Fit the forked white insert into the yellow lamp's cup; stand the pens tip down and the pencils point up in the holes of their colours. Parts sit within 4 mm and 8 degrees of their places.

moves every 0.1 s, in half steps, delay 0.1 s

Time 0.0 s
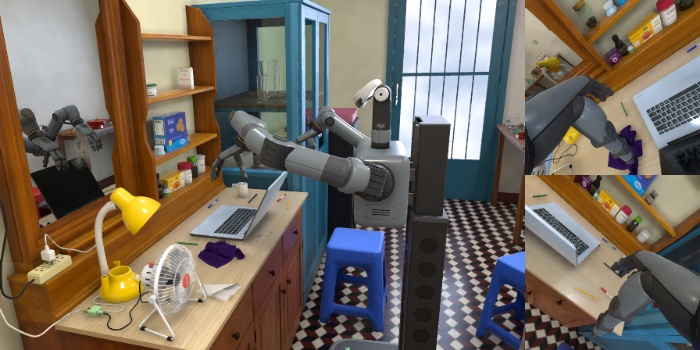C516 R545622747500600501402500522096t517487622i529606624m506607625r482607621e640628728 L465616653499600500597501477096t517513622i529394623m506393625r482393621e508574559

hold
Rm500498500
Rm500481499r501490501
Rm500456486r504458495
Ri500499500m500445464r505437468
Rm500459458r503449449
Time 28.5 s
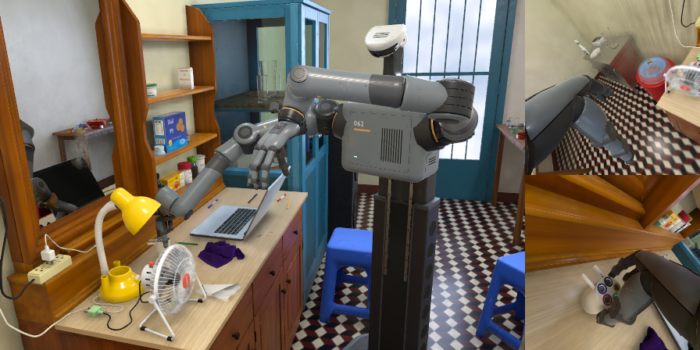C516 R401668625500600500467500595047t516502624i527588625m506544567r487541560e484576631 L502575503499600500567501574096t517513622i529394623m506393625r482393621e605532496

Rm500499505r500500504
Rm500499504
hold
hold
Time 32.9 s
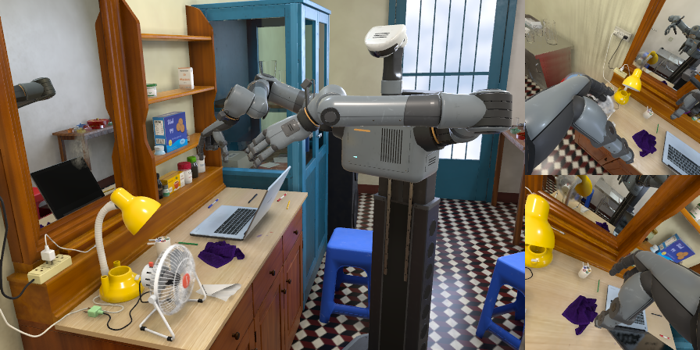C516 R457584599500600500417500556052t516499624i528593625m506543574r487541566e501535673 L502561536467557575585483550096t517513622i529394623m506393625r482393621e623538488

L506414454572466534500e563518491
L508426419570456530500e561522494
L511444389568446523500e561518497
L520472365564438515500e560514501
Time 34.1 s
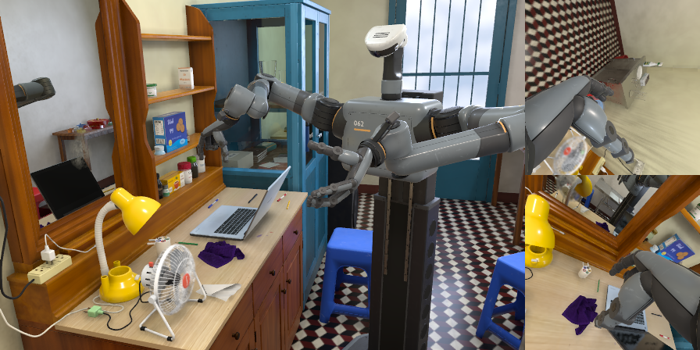C516 R457584599500600500417500556052t516499624i528593625m506543574r487541566e501535673 L528564464402489484498423564096t517513622i529394623m506393625r482393621e660544490

L578580462523464475500
L565564475517472478500
L550548486514480483500
L532528492509488489500
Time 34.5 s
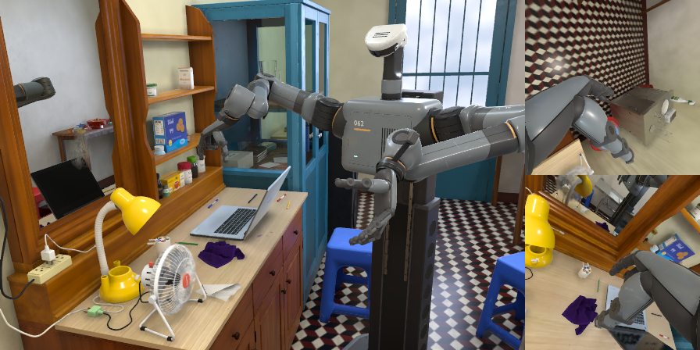C516 R457584599500600500417500556052t516499624i528593625m506543574r487541566e501535673 L544581455409510460470417548096t517513622i529394623m506393625r482393621e665544492

L514514498
hold
hold
hold
hold
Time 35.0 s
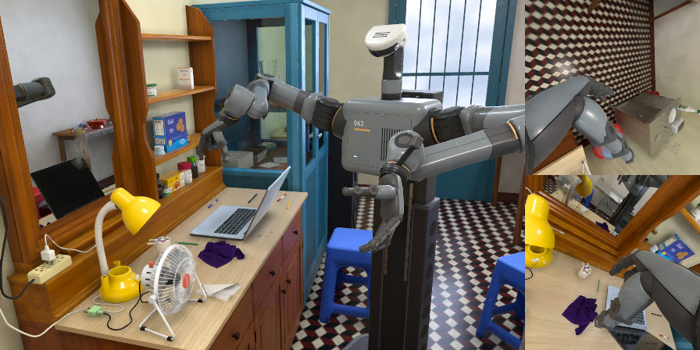C516 R457584599500600500417500556052t516499624i528593625m506543574r487541566e501535673 L547584455411514457466417544096t517513622i529394623m506393625r482393621e667543493

B500500499
B500500496
B500500491
B500500485
B500500479
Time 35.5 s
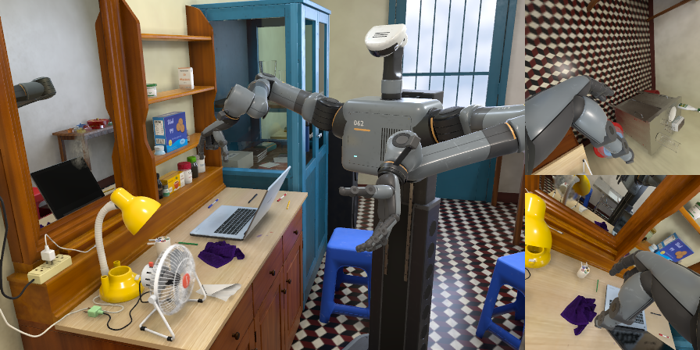C516 R457584602500600500418500558052t516499624i528593625m506543574r487541566e502535674 L545584456410514459467417545096t517513622i529394623m506393625r482393621e665543492

R500500503 B500500473
L499498502 B500500468
B500500463
R499500502 L499500502 B500500458
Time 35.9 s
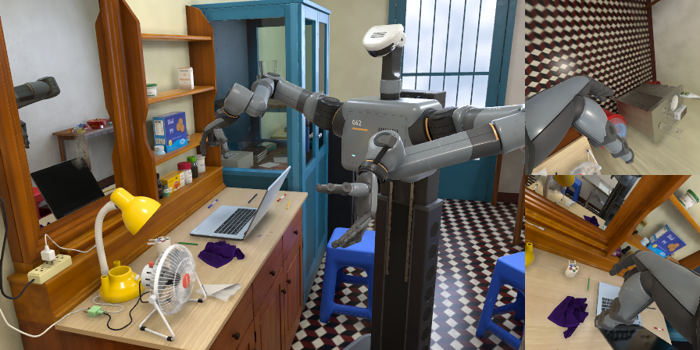C516 R457584615500600500424500564052t516499624i528593625m506543574r487541566e507535683 L532584462407514467471417548096t517513622i529394623m506393625r482393621e656543488

B500500453
L497500501 B500500448
R501500503 B500500444
B500500440
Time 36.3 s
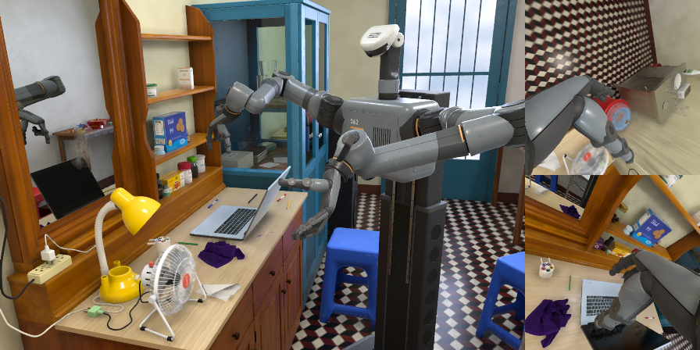C516 R459584638500600500434500575052t516499624i528593625m506543574r487541566e519535697 L510584475403514481478417551096t517513622i529394623m506393625r482393621e638543483

B500500436
R500500500500502500500 B500500432
B500500428
R501500502 L500500502 B500500425
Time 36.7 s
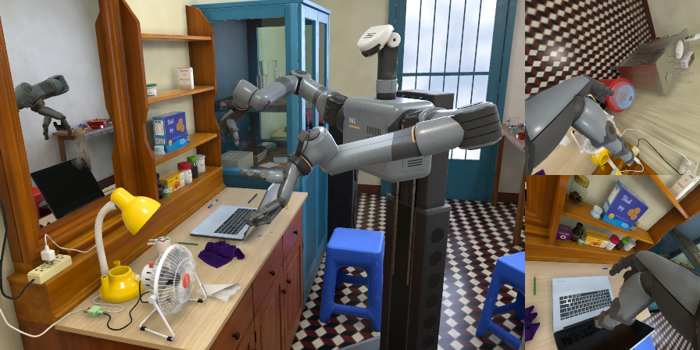C516 R468584668500600500451500587052t516499624i528593625m506543574r487541566e537535713 L486584498401514500489417555096t517513622i529394623m506393625r482393621e613544480

B500500423
B500500420
B500500418
B500500416
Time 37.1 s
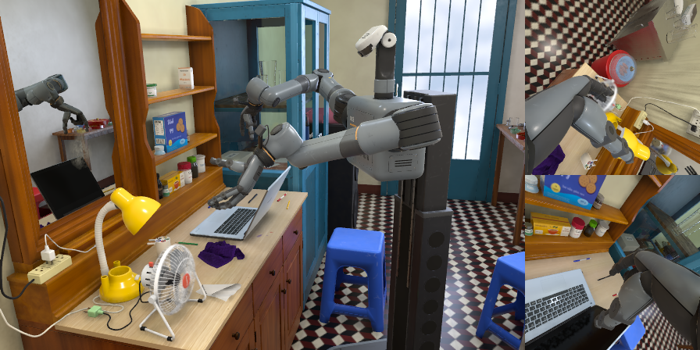C516 R485584700500600500473500596052t516499624i528593625m506543574r487541566e563535727 L462584531404514524502417556096t517513622i529394623m506393625r482393621e583544483

B500500416
B500500415
B500500414
B500500413
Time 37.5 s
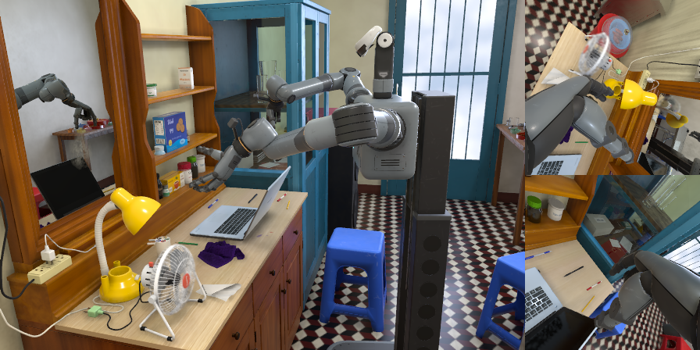C516 R516584732500600500501500600052t516499624i528593625m506543574r487541566e602535736 L446584577415514550518417553096t517513622i529394623m506393625r482393621e544544498

B500500414
B500500415
B500500417
B500500418
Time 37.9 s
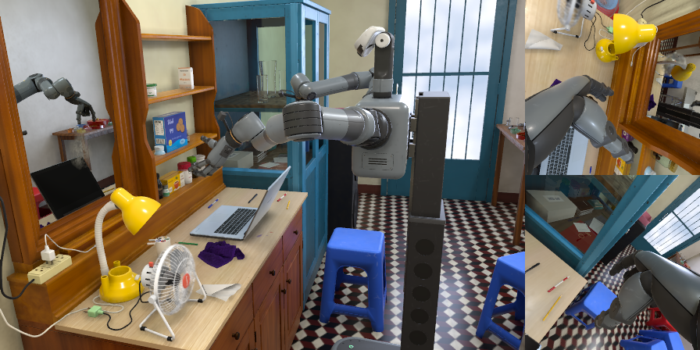C516 R546584750500600500524500597052t516499624i528593625m506543574r487541566e627535735 L443584615428514568529417548096t517513622i529394623m506393625r482393621e523544514

B500500420
B500500422
B500500425
B500500428
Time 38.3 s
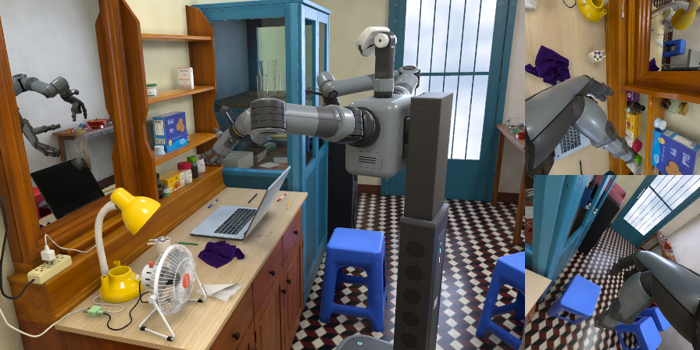C516 R582584762500600500547500588052t516499624i528593625m506543574r487541566e657535728 L449584655447514583540417539096t517513622i529394623m506393625r482393621e502544538

B500500432
B500500436
R498498499 B500500440
B500500444
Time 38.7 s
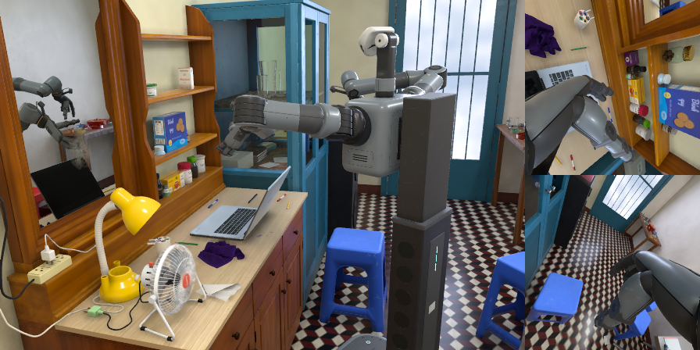C516 R617584764500600500565500576052t516499624i528593625m506543574r487541566e685535712 L463584690467514593548417529096t517513622i529394623m506393625r482393621e488544568

L499500497 B500500448
B500500453
B500500458
R498500499 B500500463
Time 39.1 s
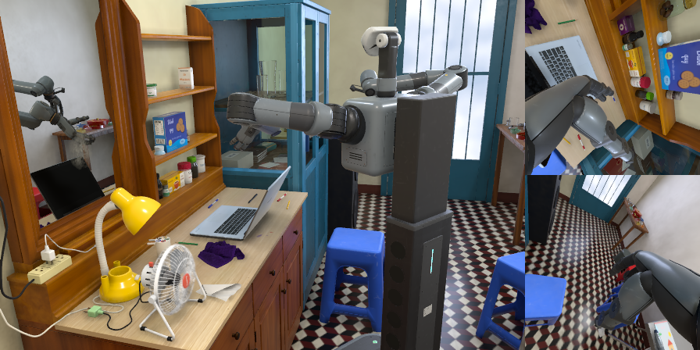C516 R639584762500600500576500565052t516499624i528593625m506543574r487541566e699535700 L476584711481514597552417522096t517513622i529394623m506393625r482393621e483544586

B500500469
B500500474
L499500497 B500500480
B500500485
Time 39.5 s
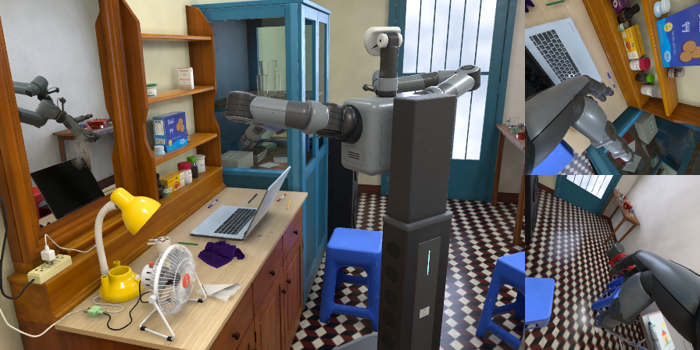C516 R652584759500600500581500559052t516499624i528593625m506543574r487541566e706535693 L485584722489514598553417518096t517513622i529394623m506393625r482393621e481543597

R497500501500498500500 L497500497 B500500491
hold
L498500499 B509500500
B523500501
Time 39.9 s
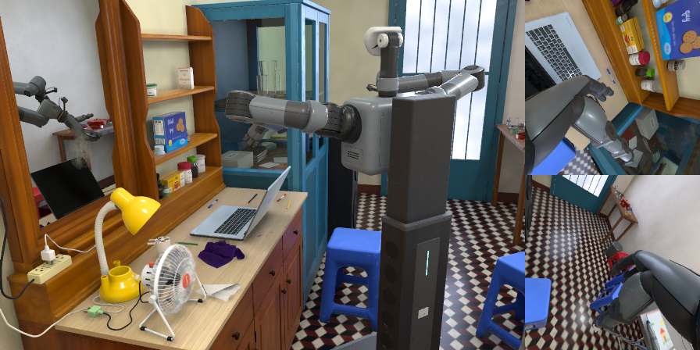C516 R654584758500600500581500558052t516499624i528593625m506543574r487541566e708535691 L487584724491514599553417517096t517513622i529394623m506393625r482393621e481543598

R496502505 B538500501
L493508515 B548500501
B554500501
B552500501
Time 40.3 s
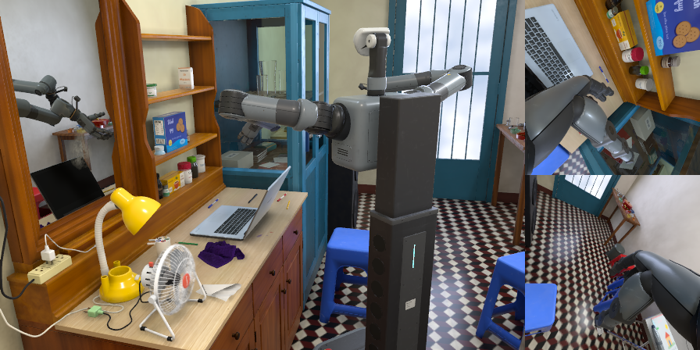C516 R645584774500600500581500558052t516499624i528593625m506543574r487541566e701535704 L478584739491514599553417517096t517513622i529394623m506393625r482393621e474543611

B545500501
B532500500
B517500500
hold
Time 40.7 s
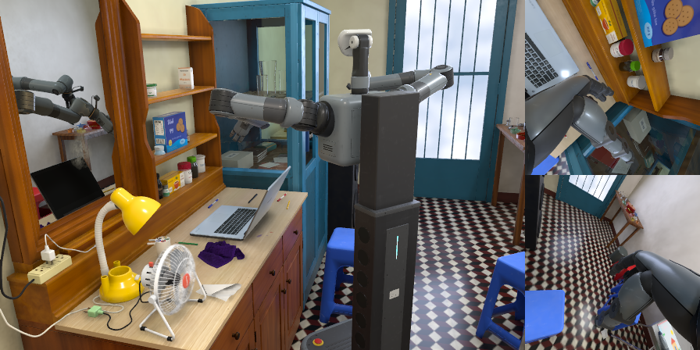C516 R636584791501600499581500558052t516499624i528593625m506543574r487541566e691535722 L469585756491514599553417517096t517513622i529394623m506393625r482393621e465543629

hold
hold
L500500500
hold
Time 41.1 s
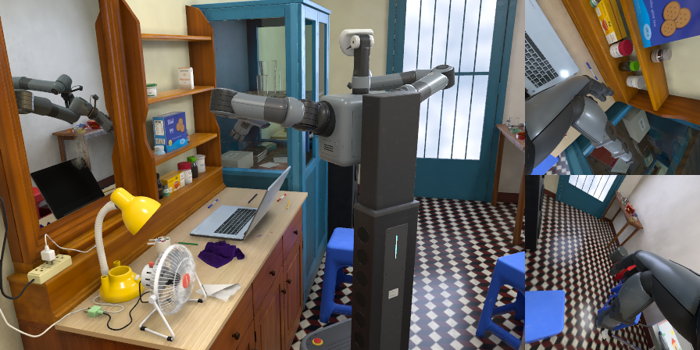C516 R637583789500600500581500558052t516499624i528593625m506543574r487541566e691535723 L470584754491514599553417517096t517513622i529394623m506393625r482393621e465543629

hold
hold
hold
hold
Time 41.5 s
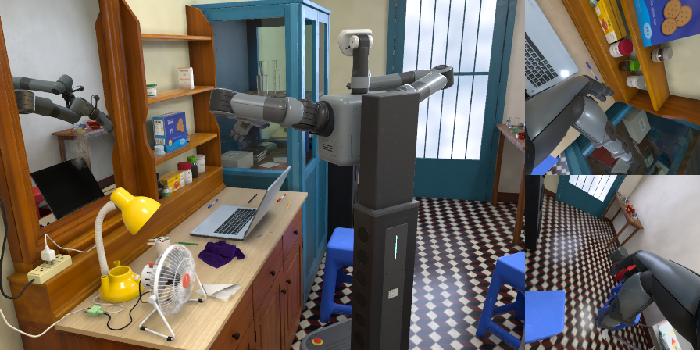C516 R637584790500600500581500558052t516499624i528593625m506543574r487541566e691535723 L470584755491514599553417517096t517513622i529394623m506393625r482393621e464543630

Lm500508500r500502501
Lm500530495r502525501
Li500501500m500553475r505554485
Lm500551455r504559459
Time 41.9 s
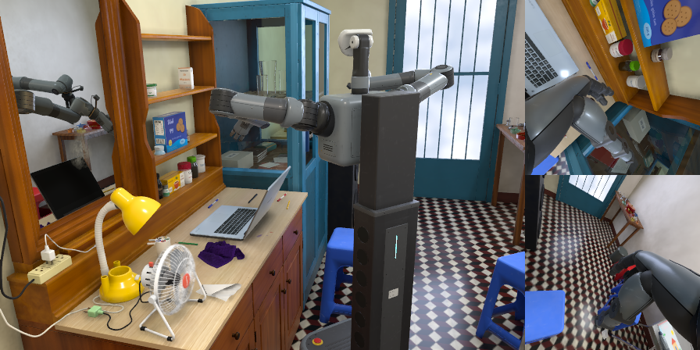C516 R637584790500600500581500558052t516499624i528593625m506543574r487541566e691535723 L470584755491514599553417517086t517513622i529394624m506426617r485422620e464543630

Lm500530458r502538447
hold
hold
Lm500500498r500500496
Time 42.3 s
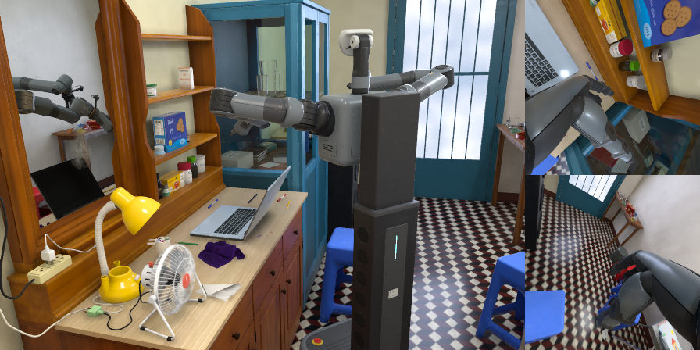C516 R637584790500600500581500558052t516499624i528593625m506543574r487541566e691535723 L470584755491514599553417517071t517513622i529395624m506456576r487460569e464543630

L497504495499496496500t500497501i499508502
L487520470499480485500t500492502i499510502r500500499
L476536446499462472500t500488502i499508501
L470542438499454466500t500492501i500505500
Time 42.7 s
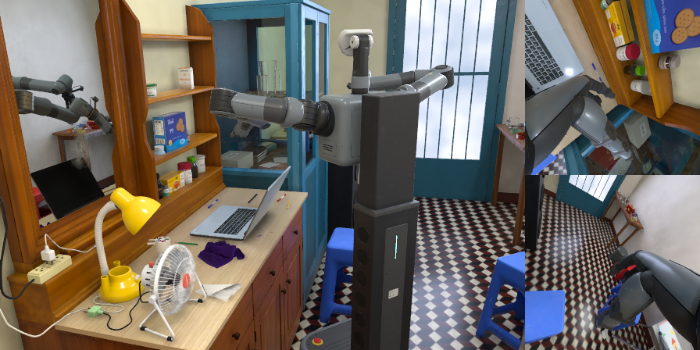C516 R637584790500600500581500558052t516499624i528593625m506543574r487541566e691535723 L467588749478516596540412524059t517505624i528404625m506456575r487460567e465543627

L470542438497454465500t500496500
L469542439497456465500t500499500i500503500
L467542439495456469500t500489501i499512501m500500497r500499498
L467542434489458475500t500498500i500503500m500500499r500499500
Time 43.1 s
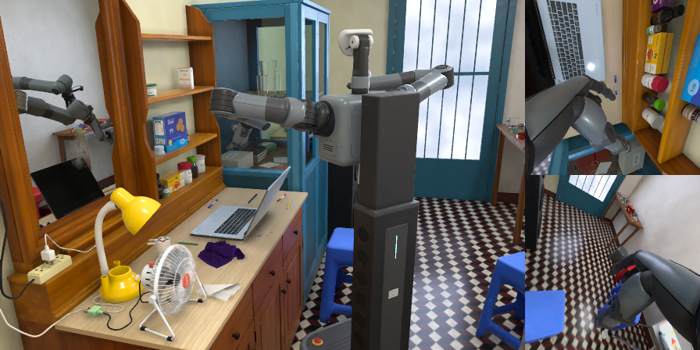C516 R637584790500600500581500558052t516499624i528593625m506543574r487541566e691535723 L460597736455525586511406533053t517501624i528408625m506456575r487460567e466543623

L464544429485462482500t500491500i500508500m500500498r500500498
L463546427478468491500t500505499i501493499m500500502r500500501
L460546424472472495500
L460548424469474498500
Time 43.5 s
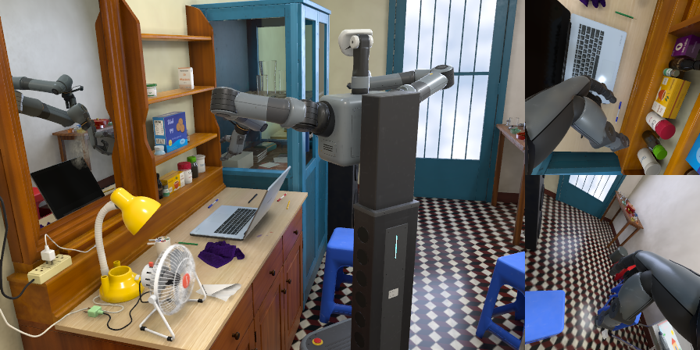C516 R637584790500600500581500558052t516499624i528593625m506543574r487541566e691535723 L450609717436543564488413548049t517498624i528409625m506456575r487459566e467542618

L458548423468474500500
L459548421468472502500
L458548421468472500500
L460550424468474500500
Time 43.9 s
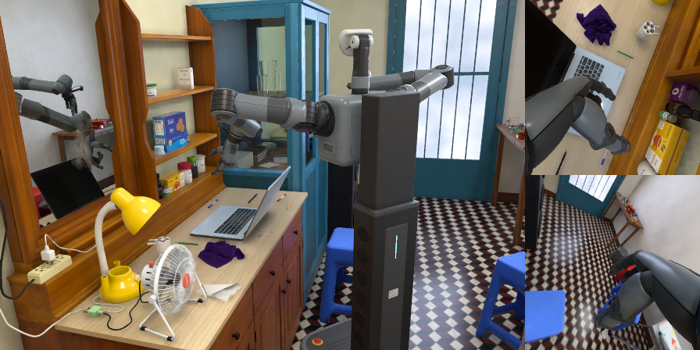C516 R637584790500600500581500558052t516499624i528593625m506543574r487541566e691535723 L442618701427554541479424562052t517500624i528407625m506456575r487459567e467543618

L458550423468474500500
L458550423468472500500e494512519
L458550423468472500500
L458550423468474500500
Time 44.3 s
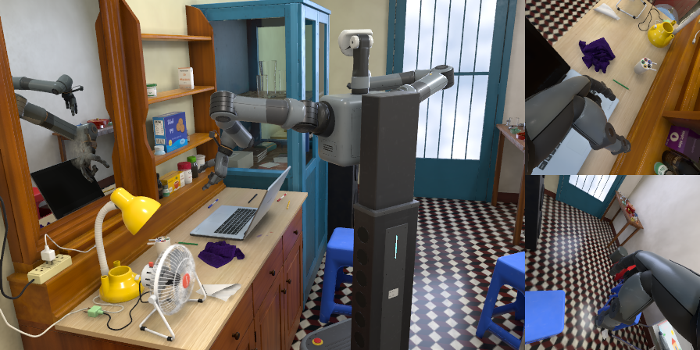C516 R637584790500600500581500558052t516499624i528593625m506543574r487541566e691535723 L432630683421561512465441572052t517500624i528407625m506456575r487459567e465546621

L458552421468474500500
L458550423468474500500
L456550422468474500500
L456552422468474500500
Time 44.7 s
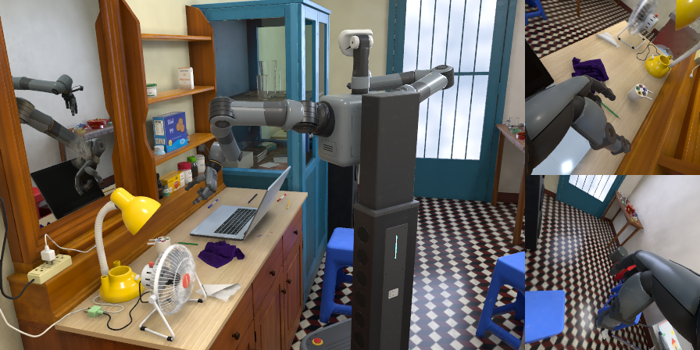C516 R637584790500600500581500558052t516499624i528593625m506543574r487541566e691535723 L423641665422560481450459576052t517500624i528407625m506456575r487459567e464552626

L457552421468474500500
L456552422468474500500
L456554422470474501500
L457554421470474501500
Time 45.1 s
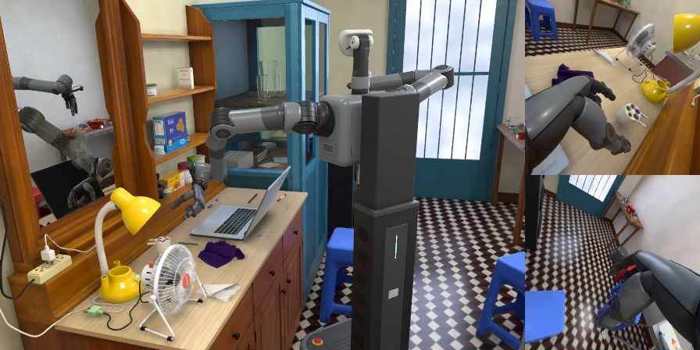C516 R637584790500600500581500558052t516499624i528593625m506543574r487541566e691535723 L412654644430550449433479571052t517500624i528407625m506456575r487459567e463566636

L460548428472478501500
L476528458483488501500
L491506489496496501500
L500498500
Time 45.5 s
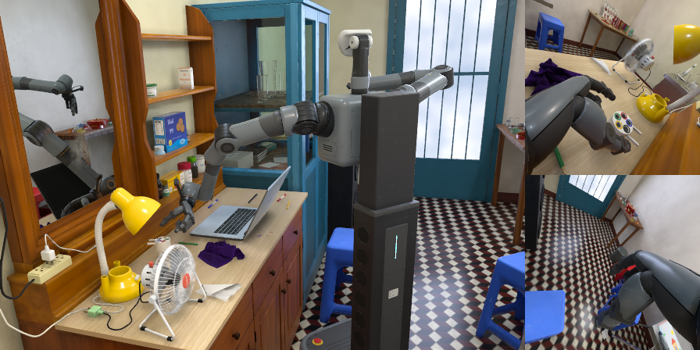C516 R637584790500600500581500558052t516499624i528593625m506543574r487541566e691535723 L407660634437542435425488565052t517500624i528407625m506456575r487459567e465578642

hold
hold
hold
L497500501
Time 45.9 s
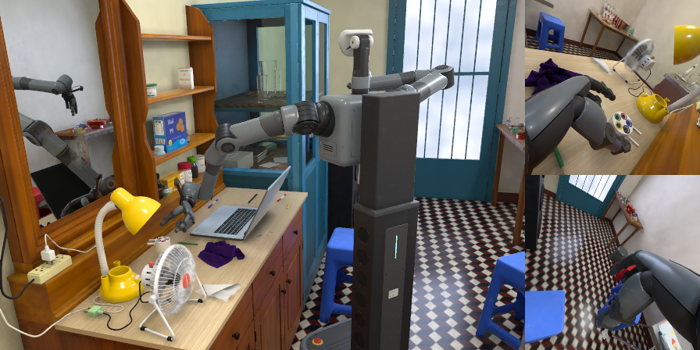C516 R637584790500600500581500558052t516499624i528593625m506543574r487541566e691535723 L407660634437542435425488565052t517500624i528407625m506456575r487459567e465578642

hold
hold
L499502497
L497520484
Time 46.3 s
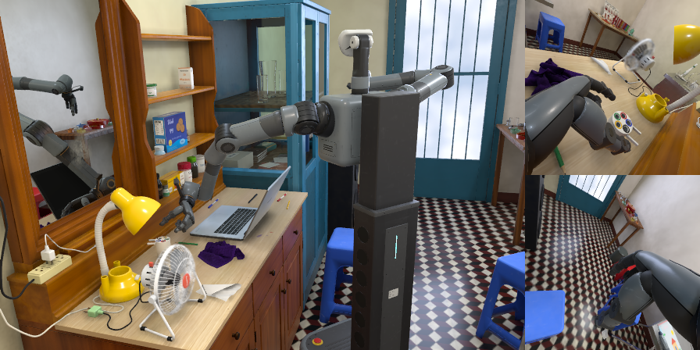C516 R637584790500600500581500558052t516499624i528593625m506543574r487541566e691535723 L407660634437542435425488565052t517500624i528407625m506456575r487459567e465578642

L494538468500502500500
L488538467
L486530472500502500500
L485524480
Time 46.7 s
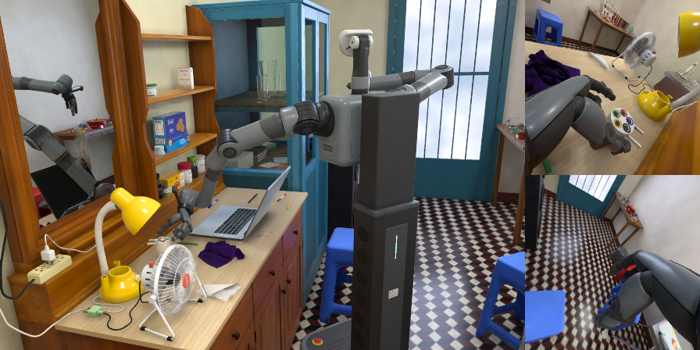C516 R637584790500600500581500558052t516499624i528593625m506543574r487541566e691535723 L405667628436542436426488566052t517500624i528407625m506456575r487459567e467583642

L484518484
L490510491
hold
hold
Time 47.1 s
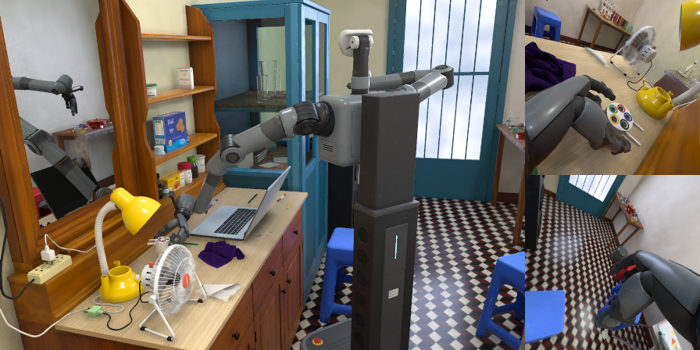C516 R637584790500600500581500558052t516499624i528593625m506543574r487541566e691535723 L402670625436542436426488566052t517500624i528407625m506456575r487459567e469589643

hold
hold
hold
L501498498
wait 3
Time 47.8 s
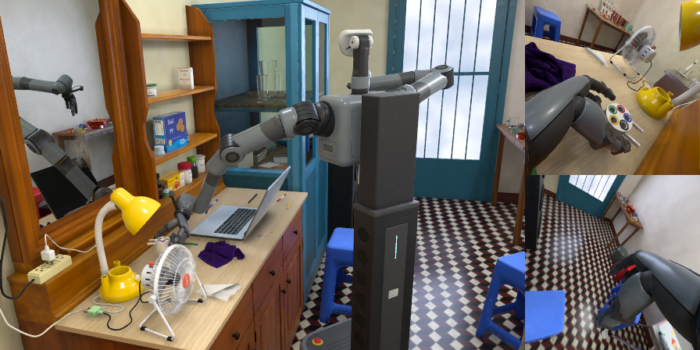C516 R637584790500600500581500558052t516499624i528593625m506543574r487541566e691535723 L402670625436542436426488566052t517500624i528407625m506456575r487459567e469588643

Lt500495500i500506500
hold
Lt500495500i500506500
Lt500496500i500506500
Lt500496500i500506500
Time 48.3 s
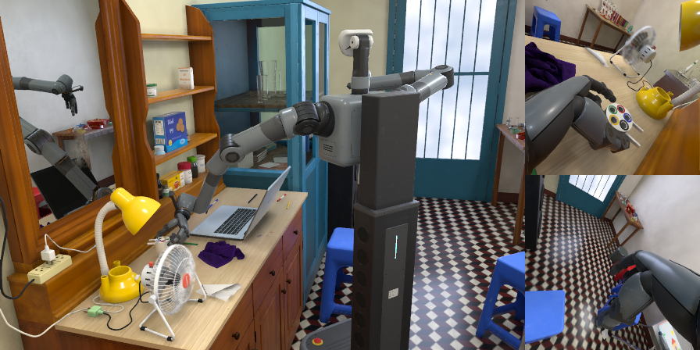C516 R637584790500600500581500558052t516499624i528593625m506543574r487541566e691535723 L402670625436542436426488566044t517495624i527414625m506456575r487459567e469588643

Lt500496500i500505500
Lt500497500i500505500
Lt500497500i500505500
Lt500497500i500505500
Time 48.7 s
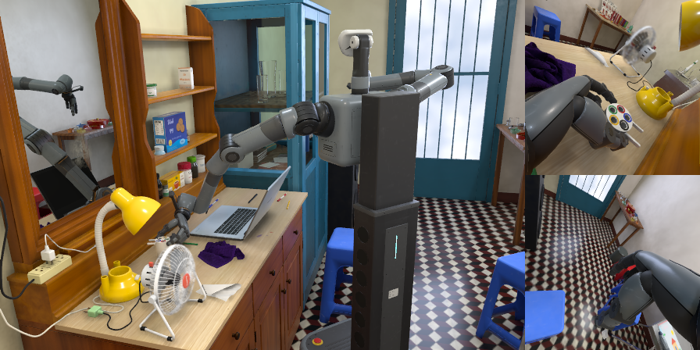C516 R637584790500600500581500558052t516499624i528593625m506543574r487541566e691535723 L402670625436542436426488566037t517492624i527420625m506456575r487459567e469588643

L500500500i500505500
Li500503500m500500499
Lt500492500i499508499m500500497r500500498
Lt500485499i499514498r500500497
Lt501484499i499515497m500500497
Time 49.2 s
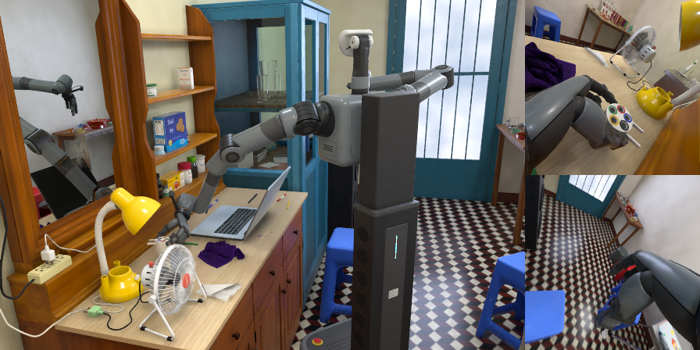C516 R637584790500600500581500558052t516499624i528593625m506543574r487541566e691535723 L402670625436542436426488566034t517490624i526423625m506456574r487459566e469588643

Lt501483498i499516497m500500497r500500497
Li499516497m500500497r500500497
Lm500500497
Lm500500497r500500497
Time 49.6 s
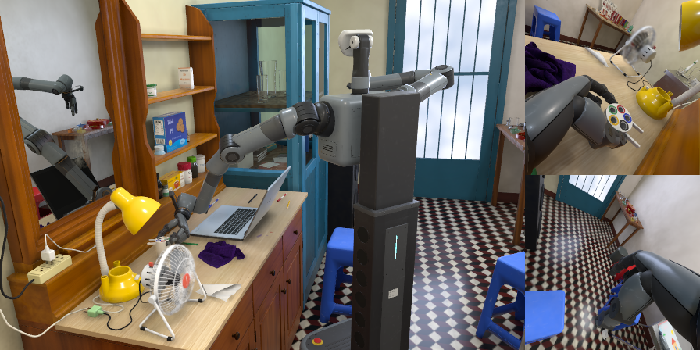C516 R637584790500600500581500558052t516499624i528593625m506543574r487541566e691535723 L402670625436542436426488566033t517489624i526424625m506456570r487459562e469588643

hold
L500490500m500500497r500499497e495486503
L500468500
L501440496t503483499i499517497m500500497r500499498
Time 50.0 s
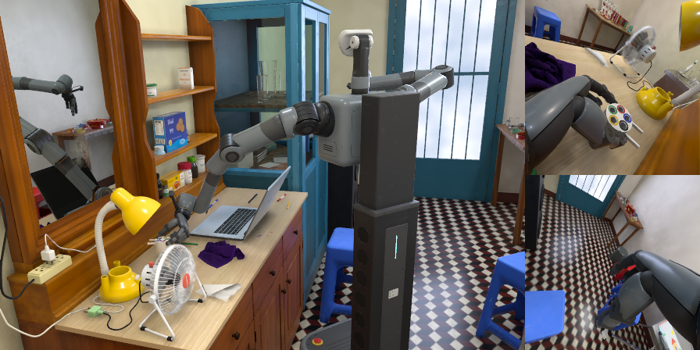C516 R637584790500600500581500558052t516499624i528593625m506543574r487541566e691535723 L402669625436542436426488566032t516489623i526424625m506456567r487459559e468587643

L506418489504500499500
L512410470514500496500
L522414446523500493500
L529422430530498493500
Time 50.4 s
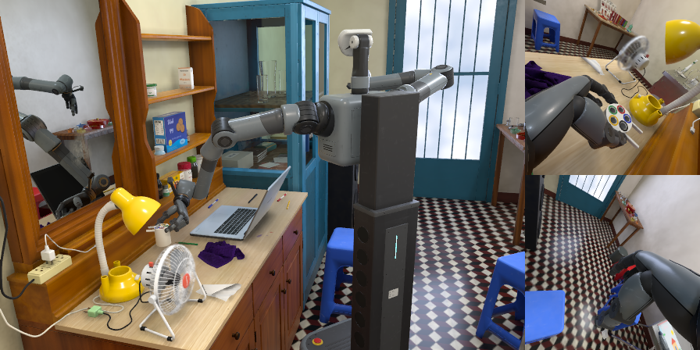C516 R637584790500600500581500558052t516499624i528593625m506543574r487541566e691535723 L403654623436546439426485566032t515489624i526424625m506456564r487458557e463568631

L531426424534498492500
L531426424534500492500
L531426424532500492500
L525444443525500494500t504483498m500499499r500499499
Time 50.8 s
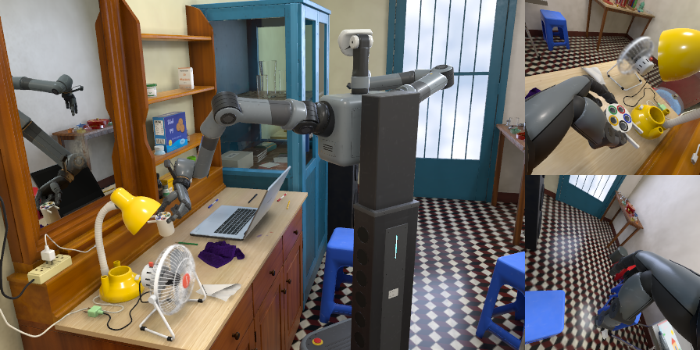C516 R637584790500600500581500558052t516499624i528593625m506543574r487541566e691535723 L411636605439565454425473560032t516489624i526424625m506456564r487458557e475539601

L513474473
L502496494503500499500
hold
hold
